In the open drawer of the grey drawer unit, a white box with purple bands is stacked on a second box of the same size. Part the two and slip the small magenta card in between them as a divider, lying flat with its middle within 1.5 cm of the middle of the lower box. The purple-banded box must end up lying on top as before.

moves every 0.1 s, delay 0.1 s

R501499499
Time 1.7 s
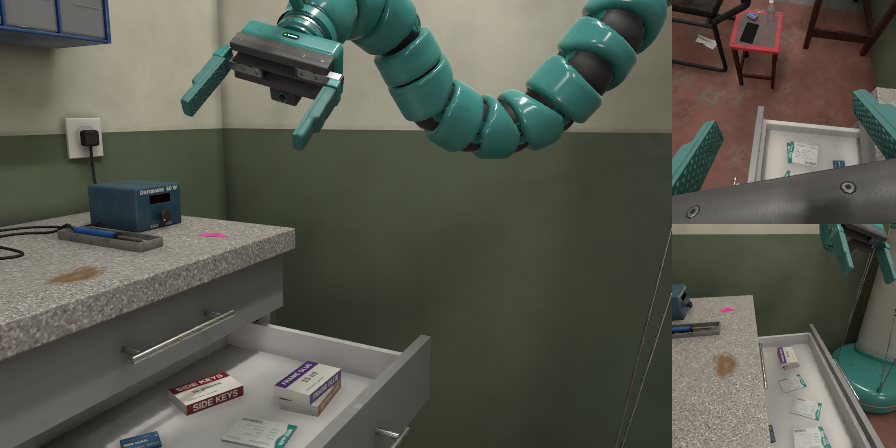C511 R476503386462562431408473527110e535497457

R499505501498501501500
R496513504495502502500
R494524509490504504500
R492531512486506506500
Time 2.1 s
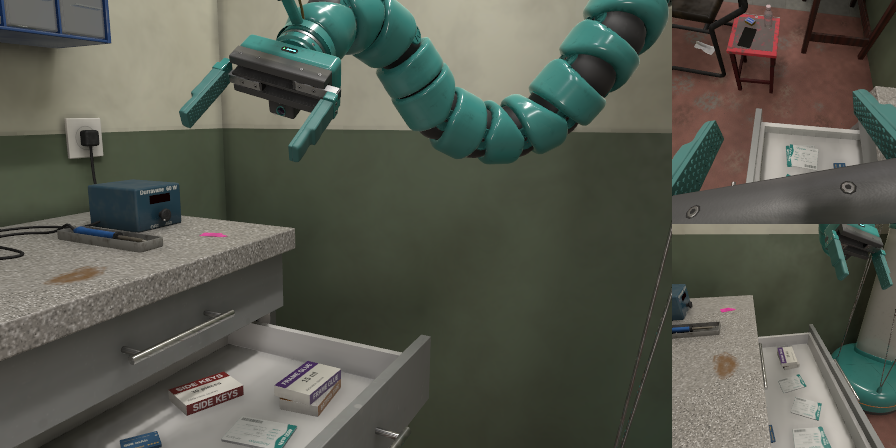C511 R474508388458556428409473532110e539503460

R493538515484508506500
R494538517484509507500
R497538519484510507500
R500535520485511506500e539538512
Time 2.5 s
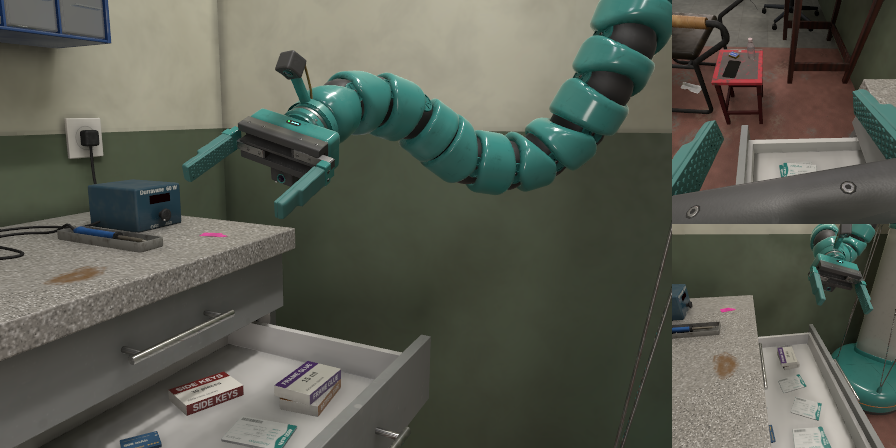C511 R471524395446535424416474548110e554522466

R502533521486513505500e539534508
R502533523487515505500e538532503
R502532523488516504500
R503530524489517503500
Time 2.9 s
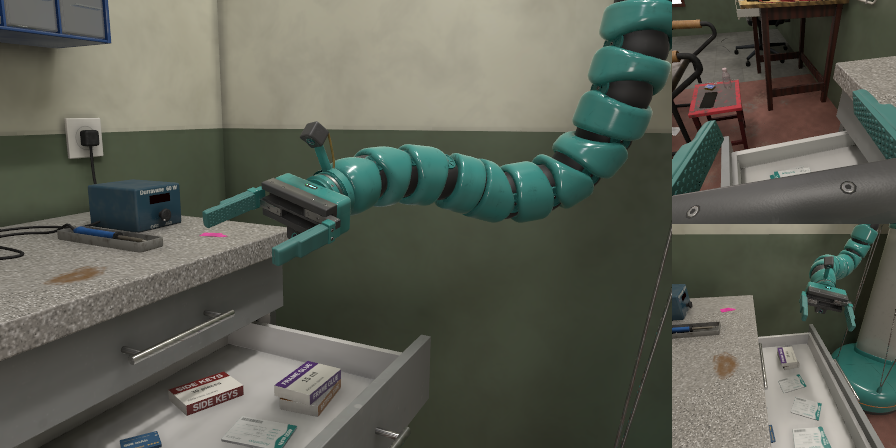C511 R472539406428515433431481570110e569535467

R504530523490518501500
R504529523492518500500
R505528522494519499500
R505527521494519498500
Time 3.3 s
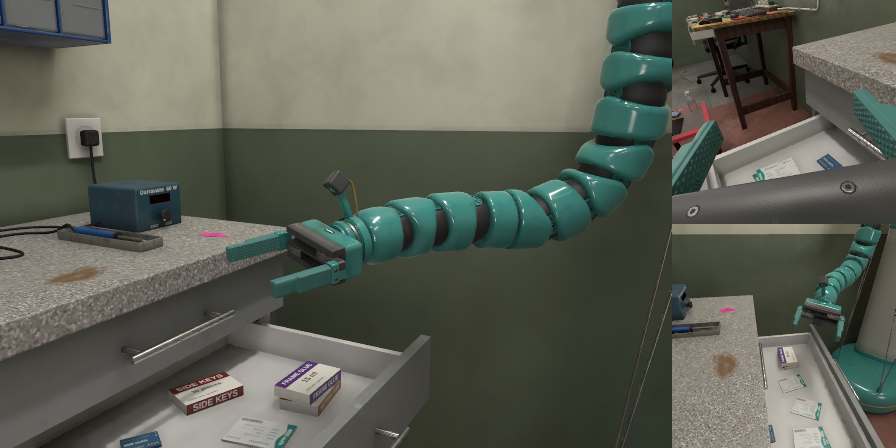C511 R473550414414510449448489585110e581542464

R505526520495519496500
R505526520496519495500
R506524520497519494500
R507524518497519492500
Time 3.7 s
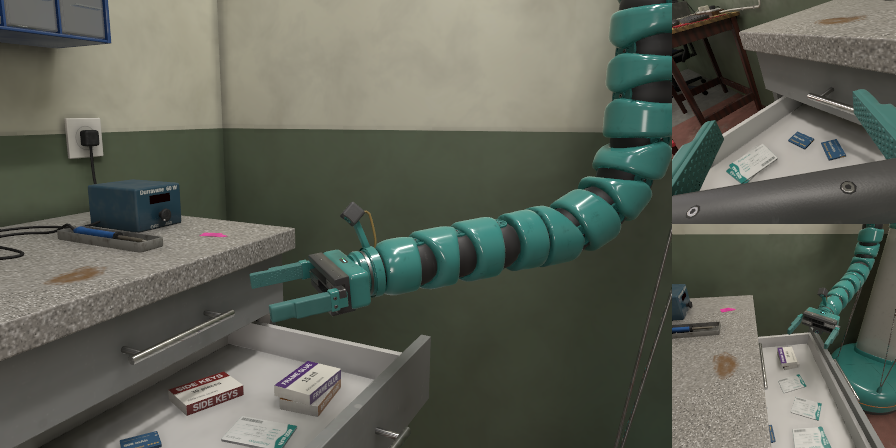C511 R475562424404514476475498597110e590545455

R506521518498518491500
R506520517498517491500
R506519518498516490500
R507519518498516489500
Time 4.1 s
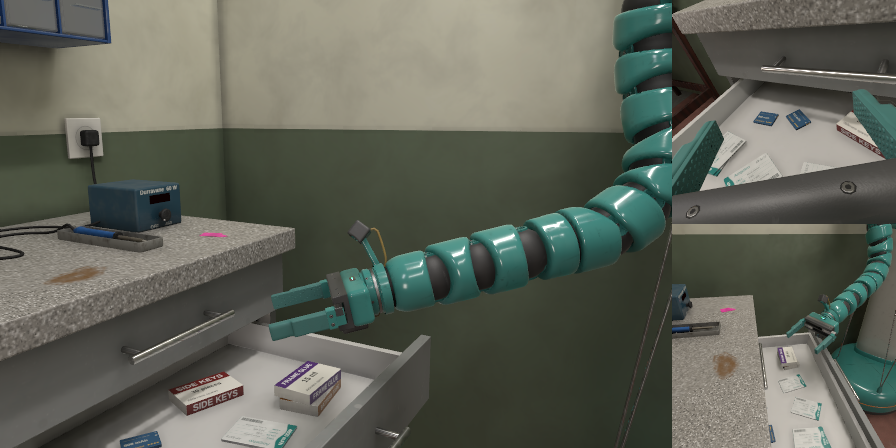C511 R478570431403526496497502600110e594540438

R507517518498515488500
R509518517498514487500
R509516519498514486500e482463470
R509514519498513485500e477462475
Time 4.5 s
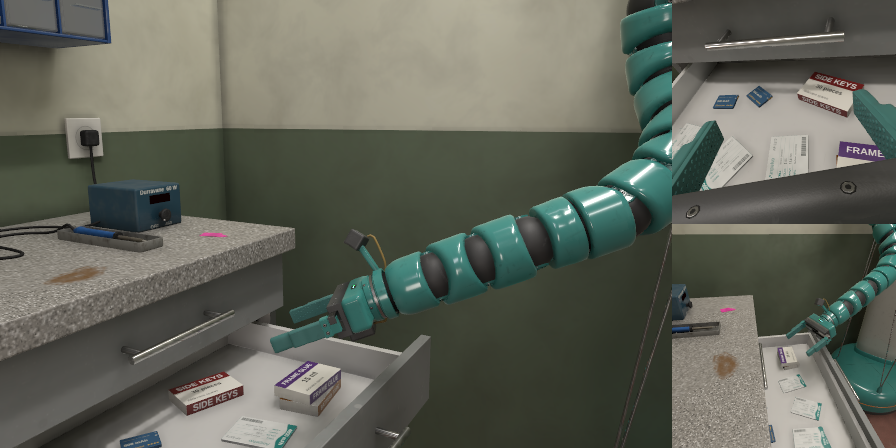C511 R481578440412545517521504598110e590528425

R510513517497512485500e473461480
R510511518496512485500e472463487
R509508518497511487500e479474495
R509506513497508488500e489489502
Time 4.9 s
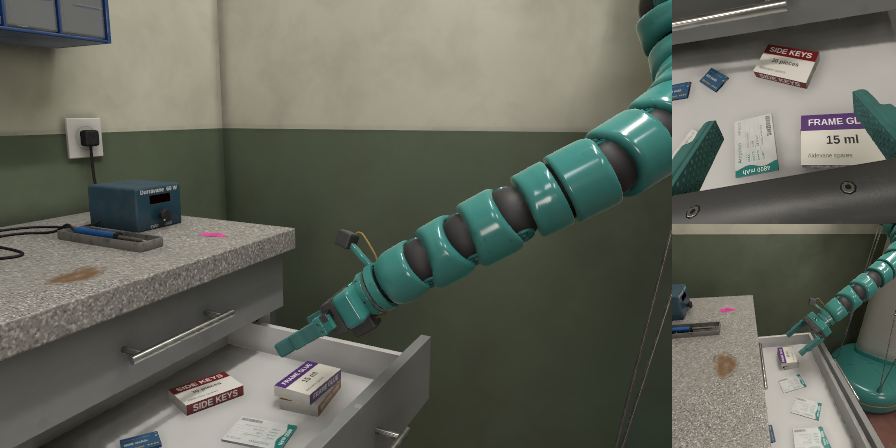C511 R485582446425560527536503593110e580514420

R509505509497506490500e495498505
R508504507496505490500e495498506
R510503510496506488500e494498507
R511501513496507487500e491495507
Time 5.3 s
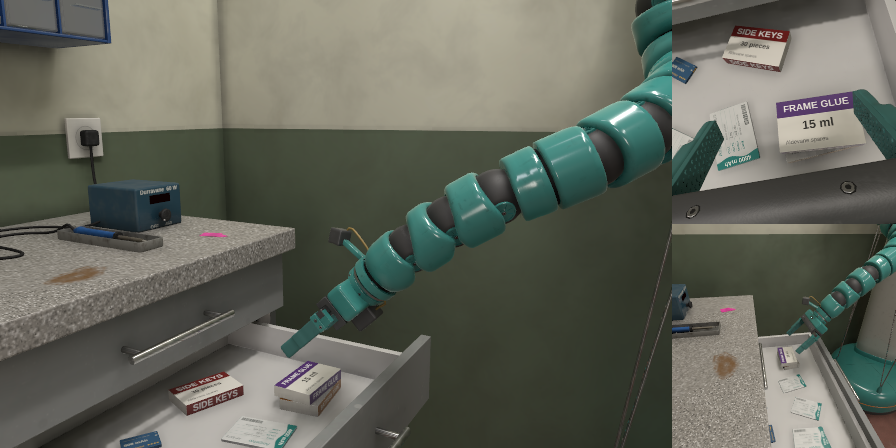C511 R489584452440574529545501589110e578513422

R510500510496506489500e491495506
R508500507497504492500e492497505
R504499503498502495500e495500504
Re498501502
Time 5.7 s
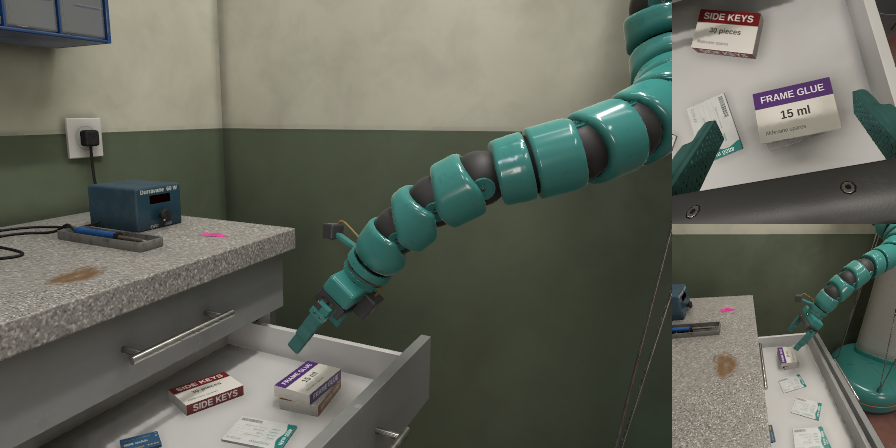C511 R491585454449581529549500587110e575512424

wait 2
R501499500
hold
R502498499
hold
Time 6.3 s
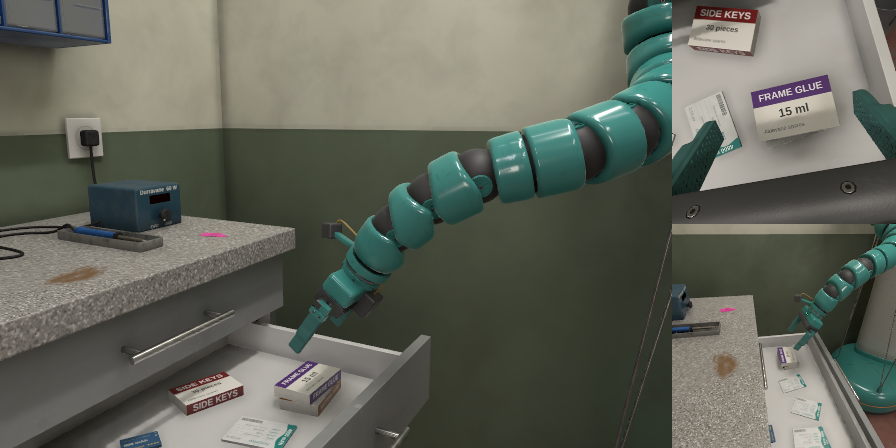C511 R491584454449581529549500587110e575512424

hold
hold
R497509503
R494520505e496522513
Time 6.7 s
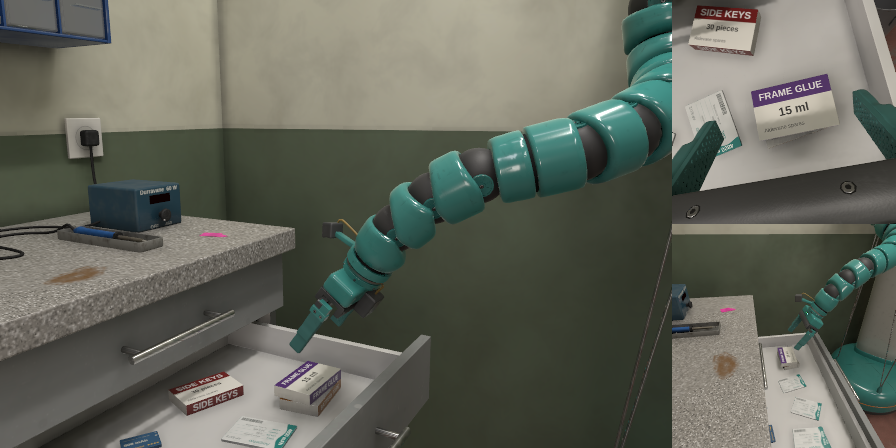C511 R491586454449581529549500587110e574513425

R491529508500499501500e494531520
R490531509
R494530507500499500500
R497524503
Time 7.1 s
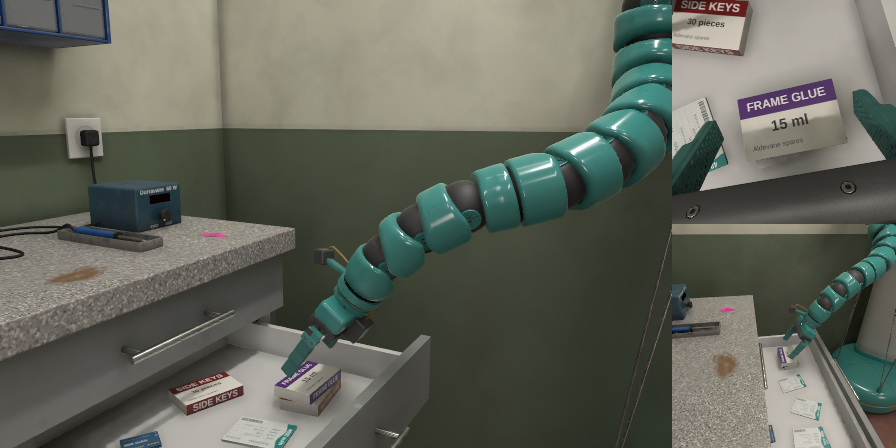C511 R487598458449581529549500587110e571524433

R499519502
R501515500
R501508499
R500502500
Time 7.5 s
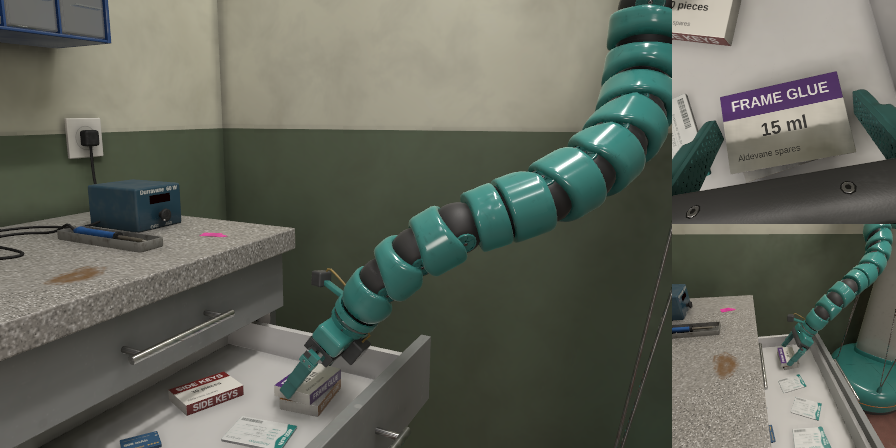C511 R487605458449581529548500588110e570528437

hold
hold
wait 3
R500498499
hold
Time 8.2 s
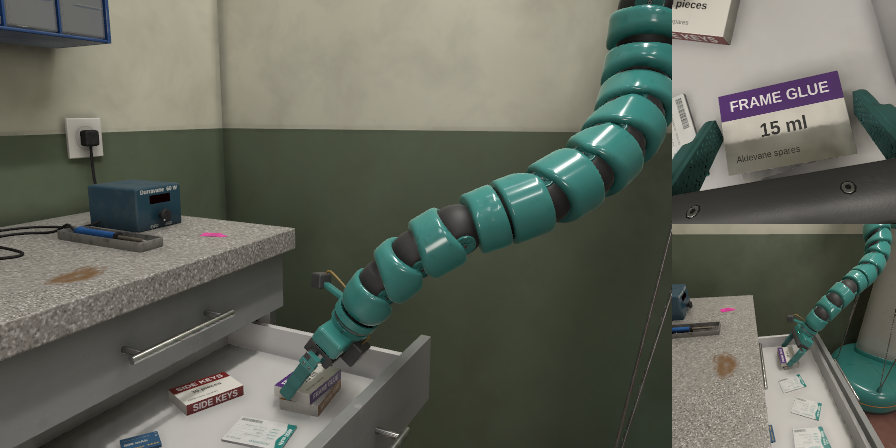C511 R487605458449581528548500588110e570528437

hold
hold
R500499500500500500497
hold
hold
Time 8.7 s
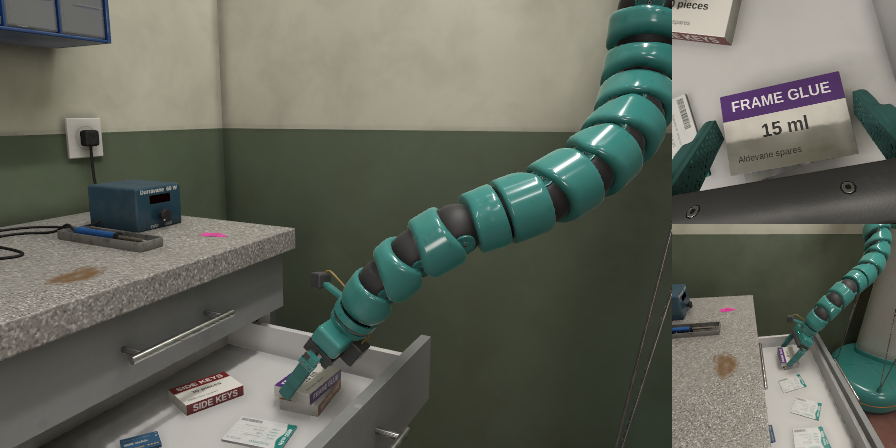C511 R486605458449581528548500588107e569528437

R501499499500500500497
hold
R501499500500500500497
hold
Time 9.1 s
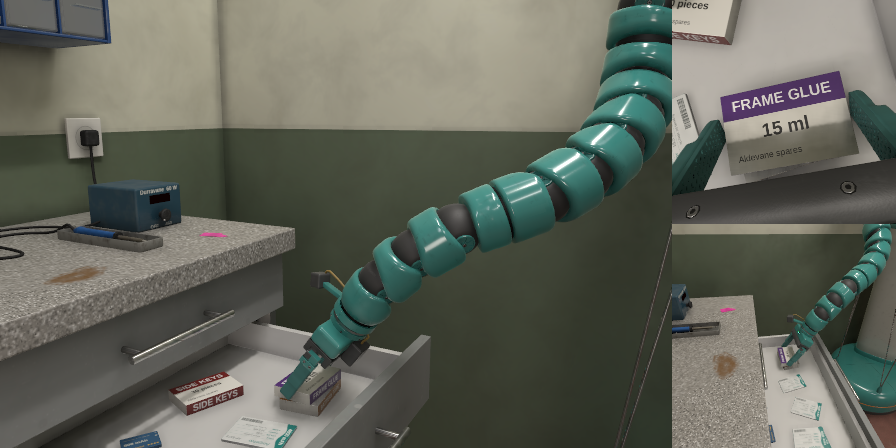C511 R486605458449581528548500588101e569528437

R501499500500500500497
hold
hold
R500492499500500501497
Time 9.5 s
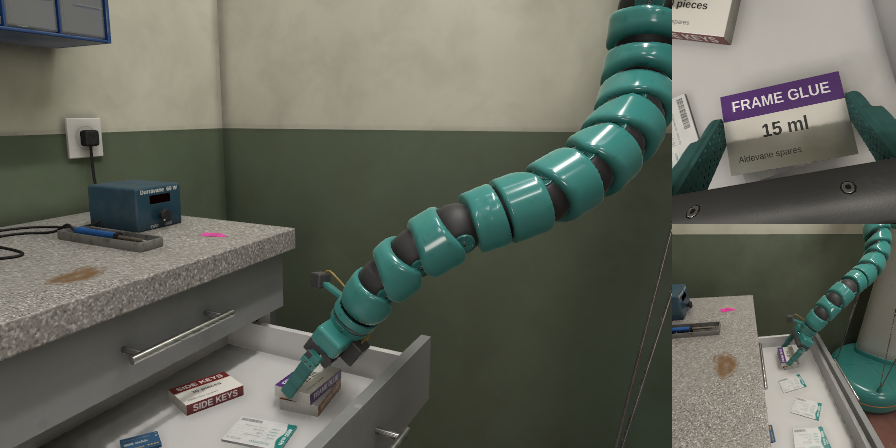C511 R486605458449581528548500588099e569528437

R500482499
R499469499
R496458498
R492451498501501499500e497477488
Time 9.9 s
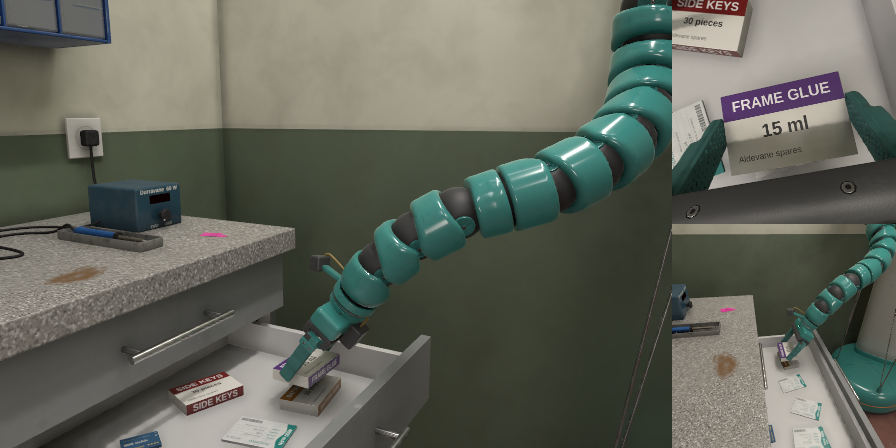C511 R485591458448581528548501588098e570521432

R487449497e494484493
R482446494e490486495
R482447493e487483494
R482447494e484482495
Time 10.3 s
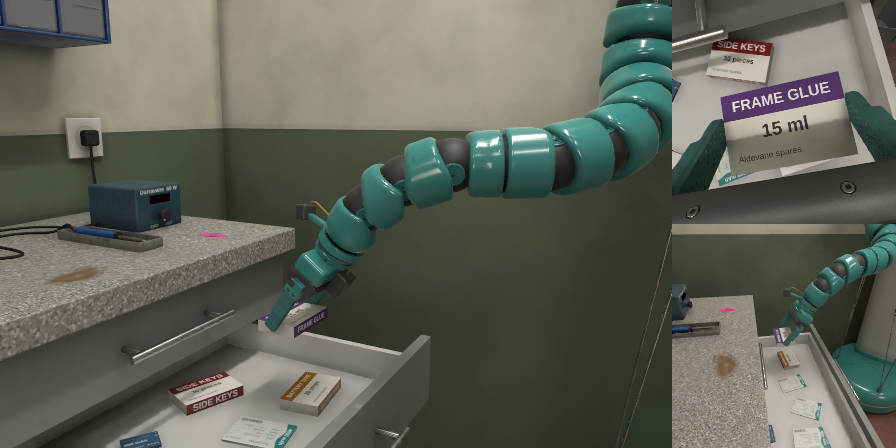C511 R478570456449581529549500587098e567514429

R482448494500501500500e482480495
R480448494
R478449495
R473454498
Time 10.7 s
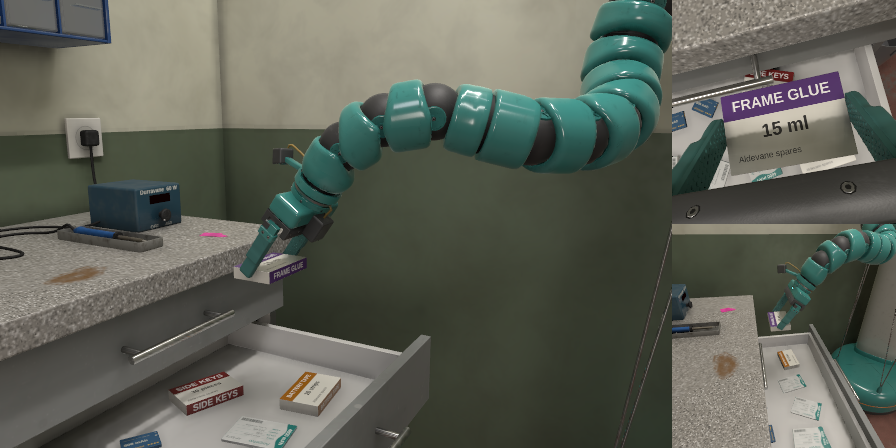C511 R471551455449581529549500587098e558504428

R463463502
R455476505
R449487507500500501500
R454499508
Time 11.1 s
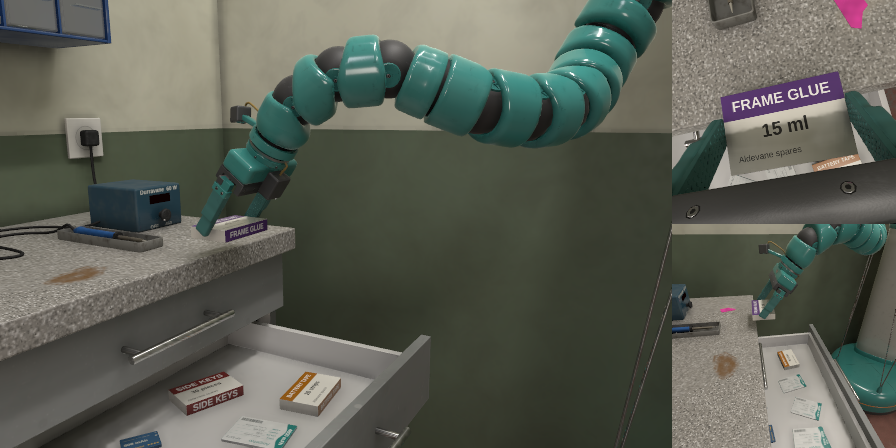C511 R452540456449581530550499587098e540496436

R463508508
R476514505
R488516502
R497515500
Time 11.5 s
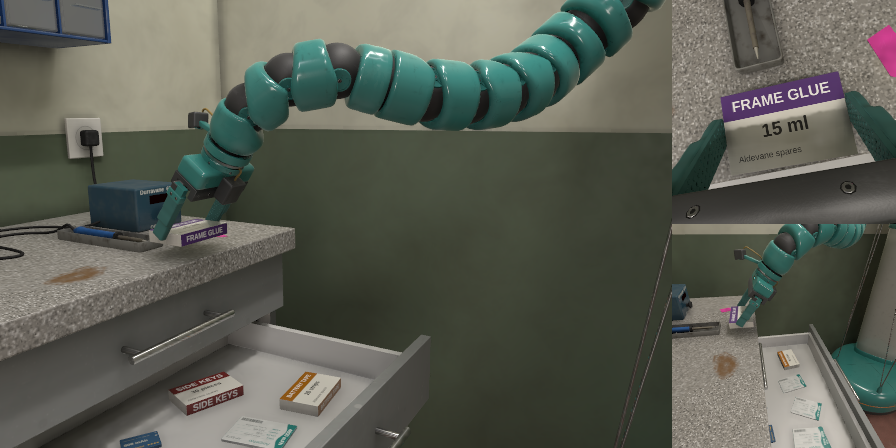C511 R441545459449581530550499587098e529494447

R500507499
hold
hold
hold
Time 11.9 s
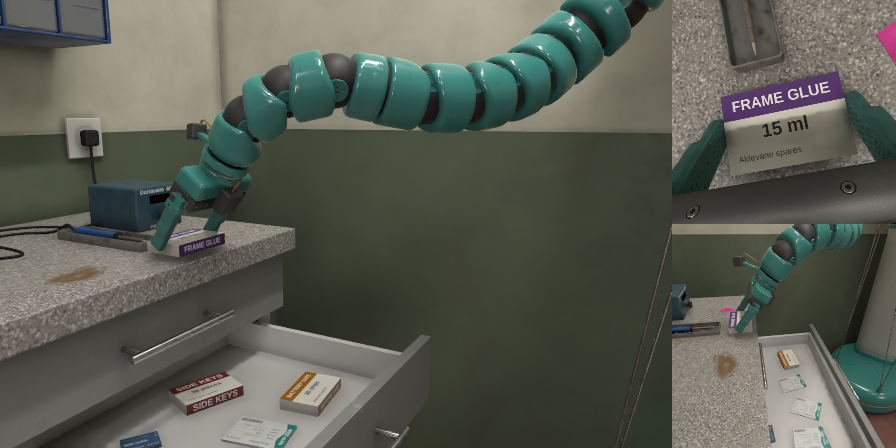C511 R440548459449581529550500587098e529495448

R501499499
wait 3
R501500499
R502501499
R502501499
R501501500
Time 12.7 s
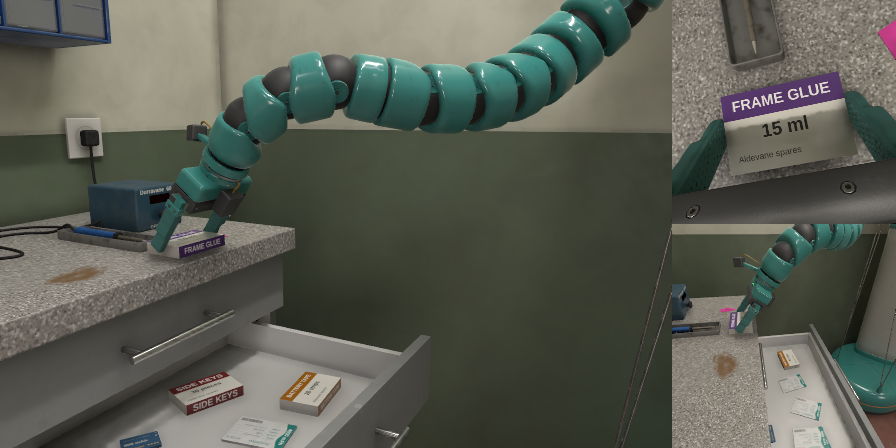C511 R441548459449581529550500587098e529495447

R501501500
R501502500
R501502499
R501502499
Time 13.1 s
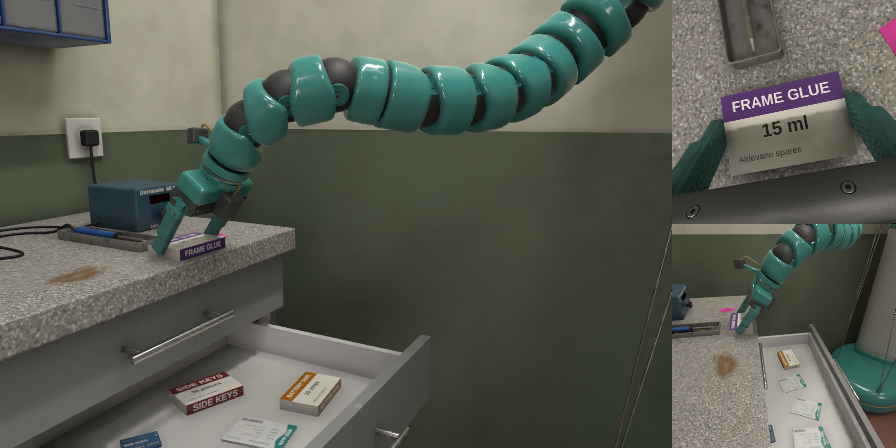C511 R441549459449581529550500587098e529496448

R501499500
R501499499
hold
hold
hold
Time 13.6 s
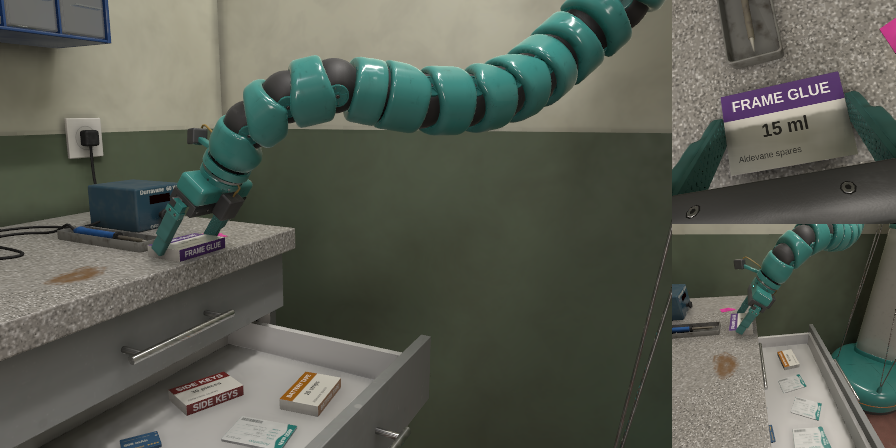C511 R441549459449581529550500587098e529496448

hold
R501499500500500500512
hold
hold
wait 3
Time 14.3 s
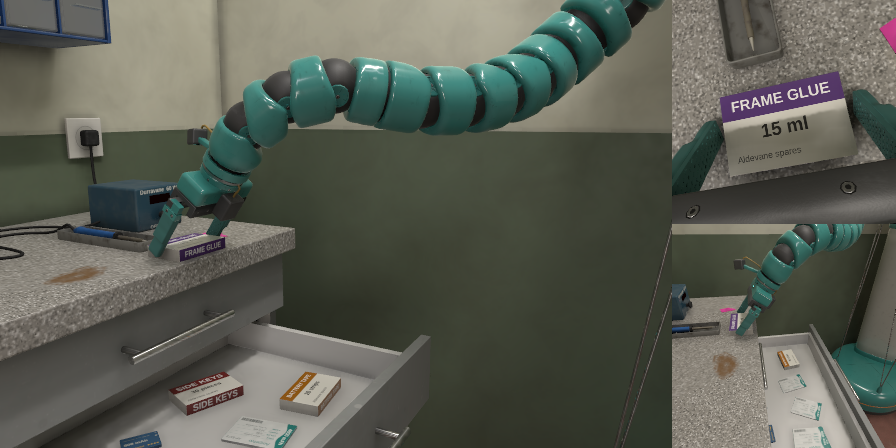C511 R441549459449581529550500587110e529496448

R501498499
R501490499
R501481500500500500497
R504477510500497501500
R509481523501493502500
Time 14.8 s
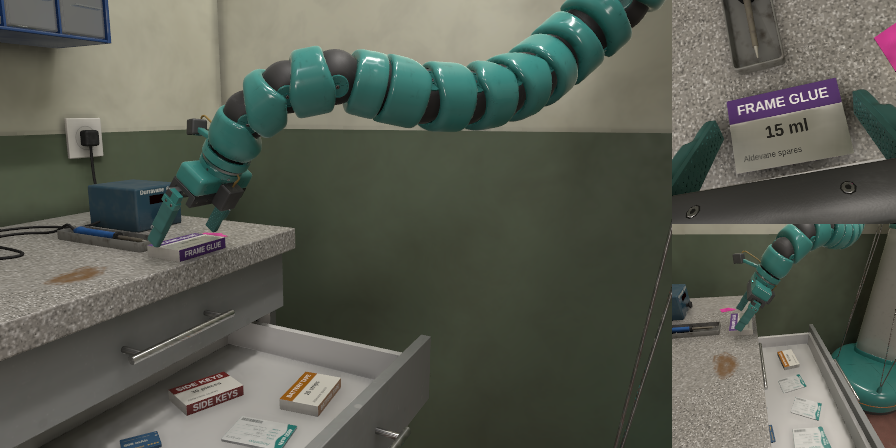C511 R441542462447580527547501588107e530493447

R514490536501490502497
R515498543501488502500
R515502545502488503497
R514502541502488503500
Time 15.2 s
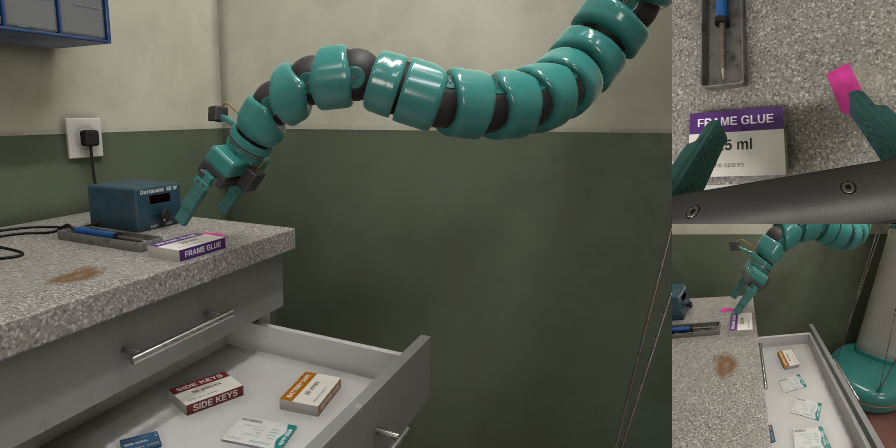C511 R447541479440578519532501595101e538497452

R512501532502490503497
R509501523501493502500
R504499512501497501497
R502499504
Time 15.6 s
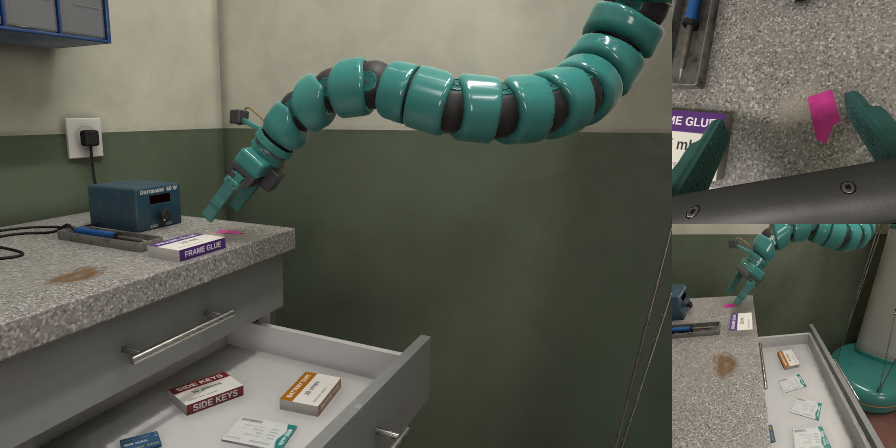C511 R450542488437576515523500597095e542497456

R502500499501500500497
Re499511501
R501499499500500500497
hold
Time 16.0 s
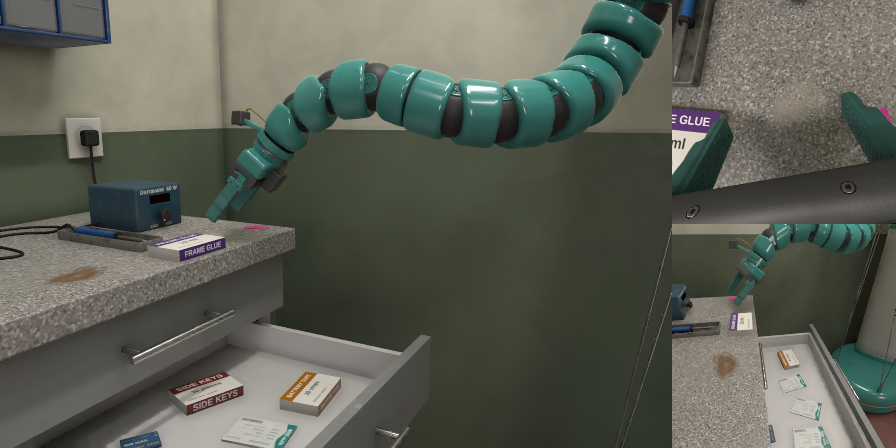C511 R450542487437576515523500597089e542500456

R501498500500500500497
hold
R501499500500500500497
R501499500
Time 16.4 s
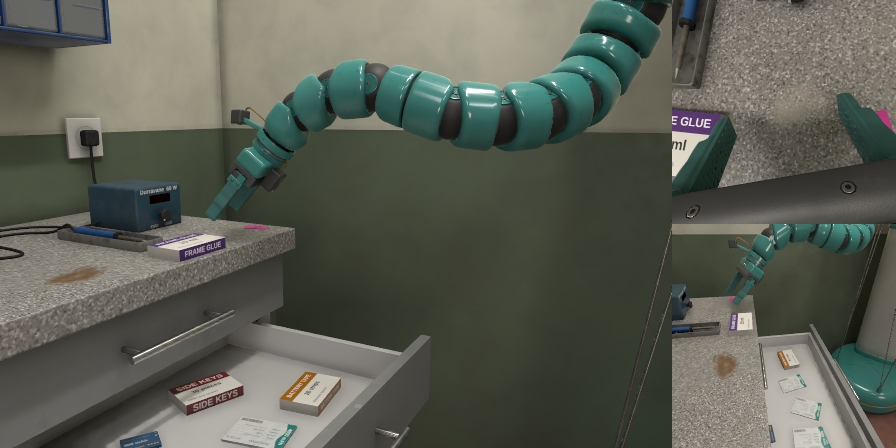C511 R450542487437576515523500597083e541500456

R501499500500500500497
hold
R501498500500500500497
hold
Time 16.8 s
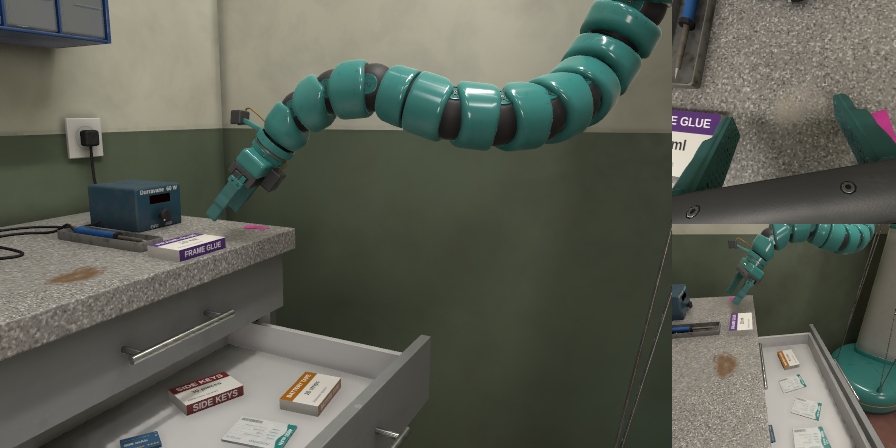C511 R450542488437576515523500597077e541500457

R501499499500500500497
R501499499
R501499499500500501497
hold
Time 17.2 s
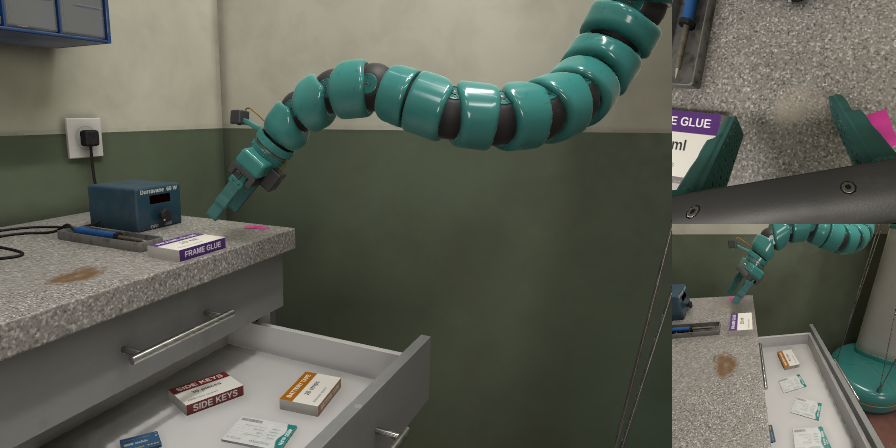C511 R450542487437576515523500597071e542500457

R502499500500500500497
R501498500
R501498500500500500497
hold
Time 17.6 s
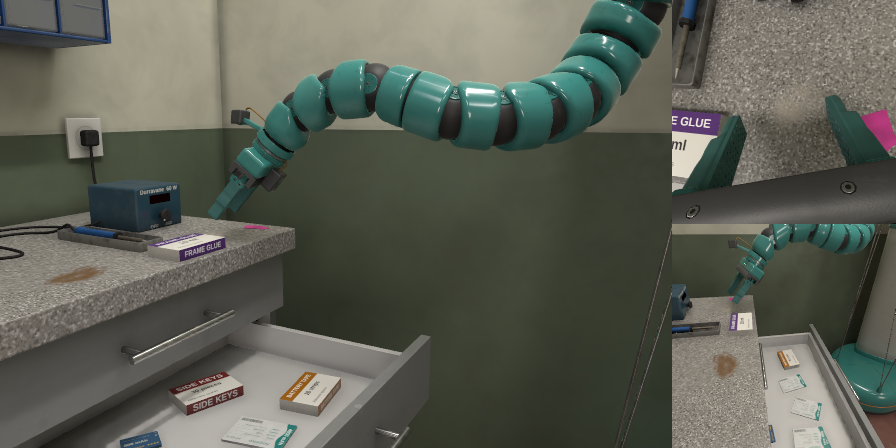C511 R450542488437576515523500597065e541500457

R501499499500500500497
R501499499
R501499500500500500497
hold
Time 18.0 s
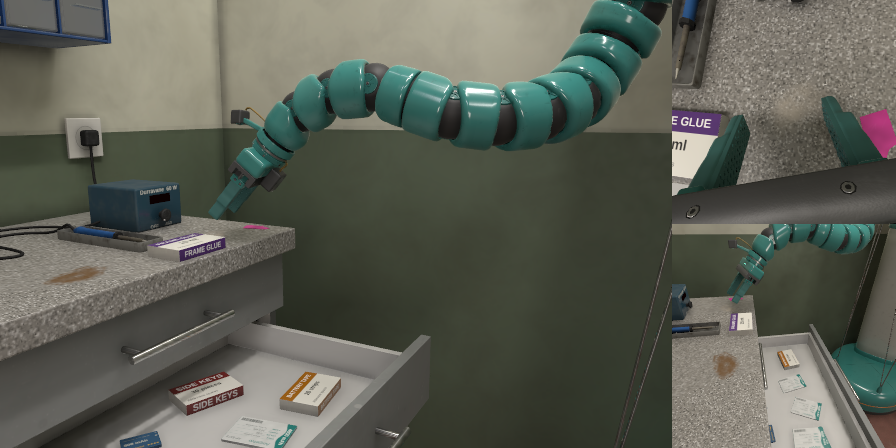C511 R450542488437576515523500597059e541500457

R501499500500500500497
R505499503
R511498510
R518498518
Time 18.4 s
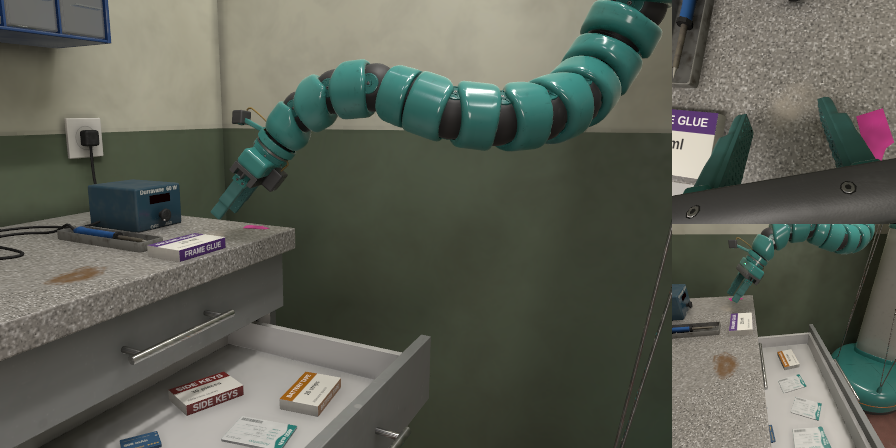C511 R451542490437576515523500597056e542500457

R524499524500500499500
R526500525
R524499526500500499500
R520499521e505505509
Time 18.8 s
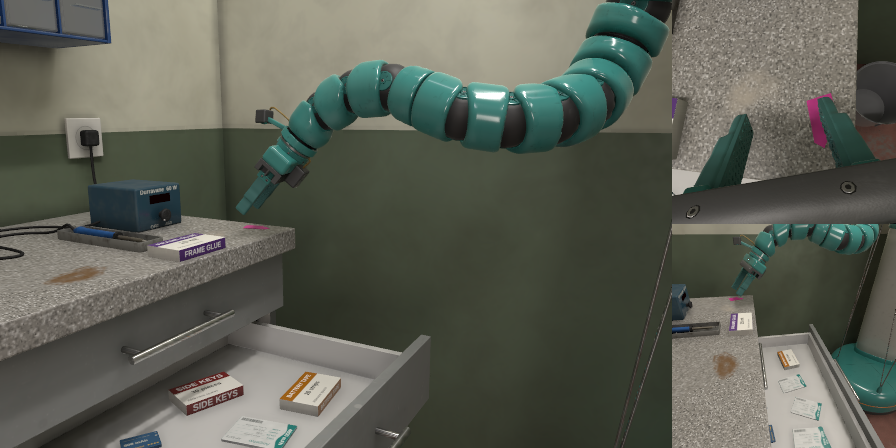C511 R461542500438577514523500597056e546500458

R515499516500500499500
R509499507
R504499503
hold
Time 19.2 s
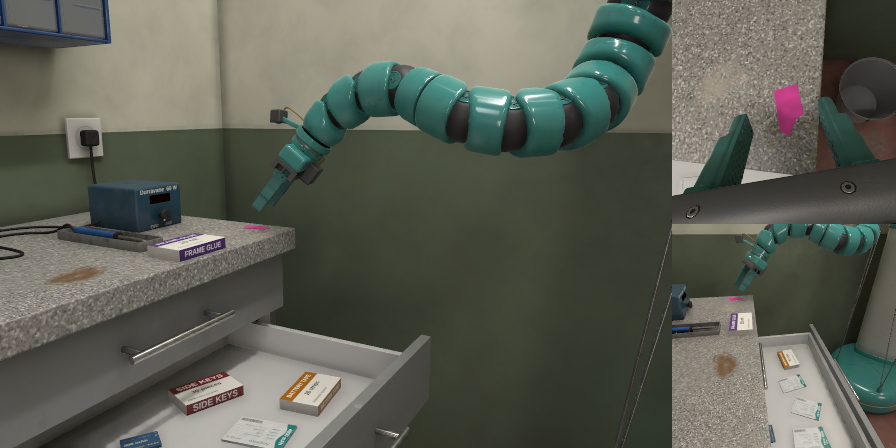C511 R465542504439578514523500597056e547501460

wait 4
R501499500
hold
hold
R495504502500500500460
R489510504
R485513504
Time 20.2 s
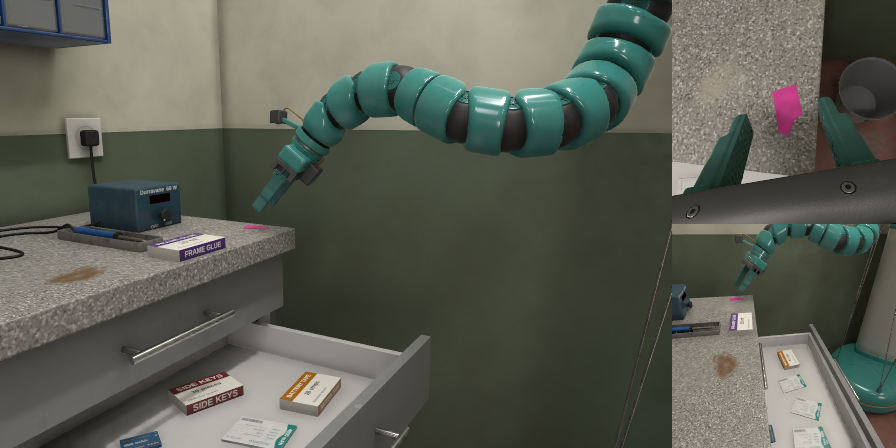C511 R464543505439578514523500597056e546502463

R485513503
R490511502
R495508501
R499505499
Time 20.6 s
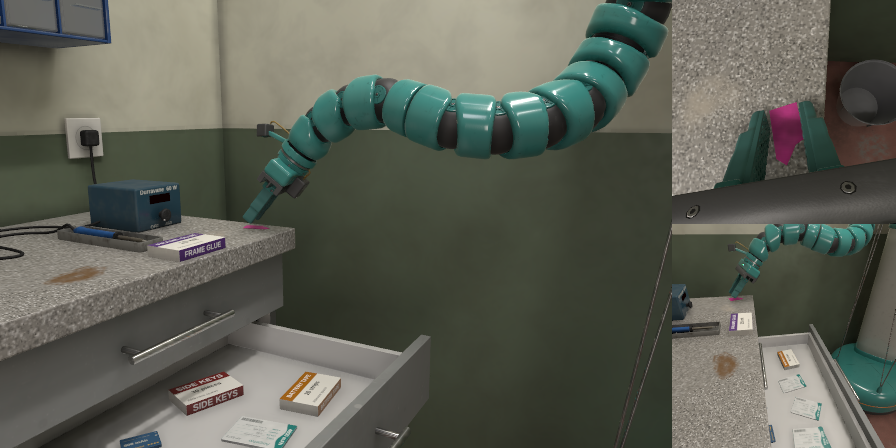C511 R458549507439578514523500597016e544505467

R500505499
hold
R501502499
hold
